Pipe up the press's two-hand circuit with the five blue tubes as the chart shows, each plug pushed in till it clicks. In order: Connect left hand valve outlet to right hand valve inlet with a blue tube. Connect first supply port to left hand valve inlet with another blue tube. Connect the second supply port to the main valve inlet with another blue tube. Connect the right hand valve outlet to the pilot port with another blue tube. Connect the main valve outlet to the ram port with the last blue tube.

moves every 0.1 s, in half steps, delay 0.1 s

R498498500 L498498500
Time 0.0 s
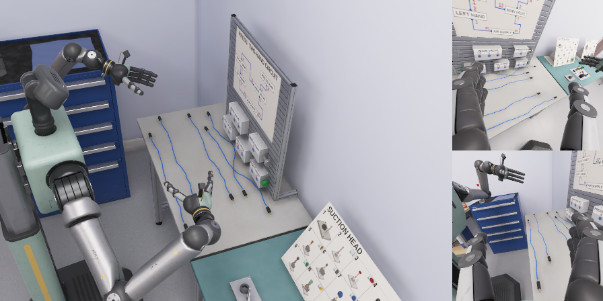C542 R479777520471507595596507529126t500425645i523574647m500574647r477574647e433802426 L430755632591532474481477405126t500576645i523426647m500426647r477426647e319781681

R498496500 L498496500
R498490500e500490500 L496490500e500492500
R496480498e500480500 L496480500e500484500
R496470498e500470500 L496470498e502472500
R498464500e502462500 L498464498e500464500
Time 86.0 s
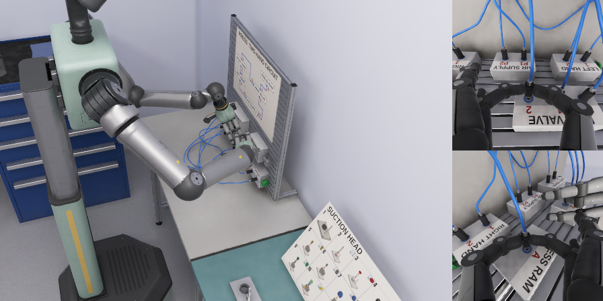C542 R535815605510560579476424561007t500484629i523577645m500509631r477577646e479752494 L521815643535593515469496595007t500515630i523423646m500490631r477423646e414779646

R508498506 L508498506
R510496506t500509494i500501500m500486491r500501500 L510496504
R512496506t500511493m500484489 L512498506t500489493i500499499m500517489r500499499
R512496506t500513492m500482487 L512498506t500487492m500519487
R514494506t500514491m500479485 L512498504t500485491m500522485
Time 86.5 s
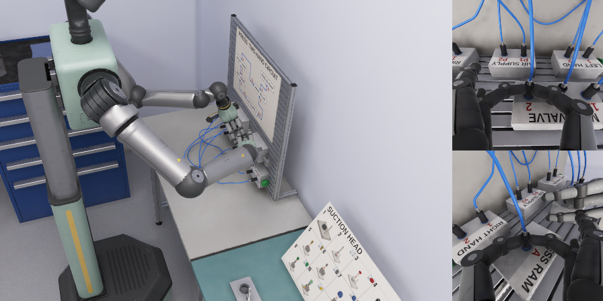C542 R536815606510561579476424561007t500484629i523578645m500509631r477578645e480752496 L523814644534593515469496595007t500515630i523423645m500490631r477423645e416778644

R516494508500500498500t500516490m500477483 L514498506t500484489m500524482
R518494510t500517488m500475480 L516498508t500482488m500526480
R520496510 L518498508t500481487m500527479
R518494510 L516496506
R516494508m500475481
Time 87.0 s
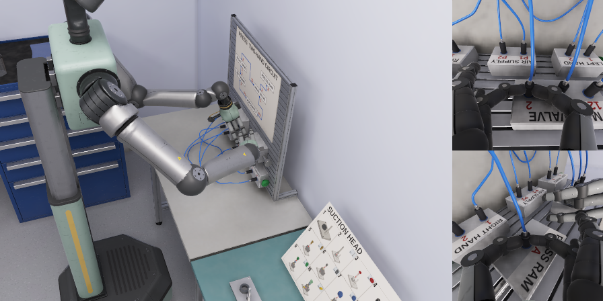C542 R538815606509561579476425561007t500484629i523578645m500509631r477578645e481751498 L525814645534593515468496595007t500515630i523423645m500490631r477422645e418777644

hold
hold
R506494504t500510494m500485490 L506496502t500489494m500517490
R500494502t500501499m500498499 L500496500t500499499m500502499
R498494502t500499500m500501500 Lt500501500m500499500
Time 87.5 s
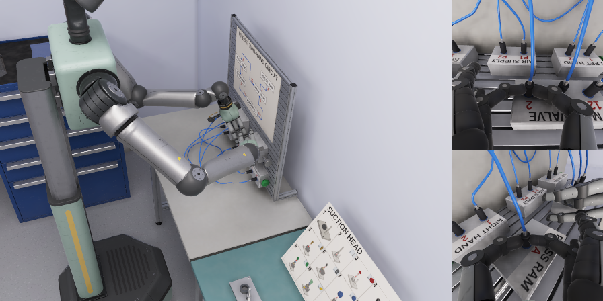C542 R538815606510561579476425561008t500484629i523578645m500509631r477578645e481752498 L525814645534593515468496595007t500515630i523423645m500491631r477422645e417777644

L500498500
Rt500499500m500502500 Lt500501500m500498500
Rt500498500 Lt500501500m500498500
Rt500495500m500505500 Lt500505500i500498499m500495500r500498499
Rt500491500i500512494m500509500r500512493 Lt500509500i500487493m500491499r500488494
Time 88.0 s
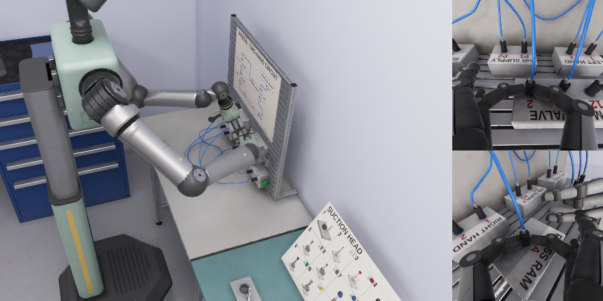C542 R538814607510561579475425561013t500481629i523578645m500512631r477578645e481751497 L525814645535593515469496595013t500518630i523422645m500488631r477422645e417777644

R494498500t500491500i500514492m500509500r500517490 L494498502t500510499i500483491m500491499r500486492
R492498500t500496500i500514492r500518489 Lt500504499i500486492r500483490
Rt500501500i500513491r500513491 L494498502t500500499i500487491m500497500r500486490
Ri500511492r500509493 Lt500497500i500491493r500490492
Ri500508493 Lt500498500i500493494r500494494
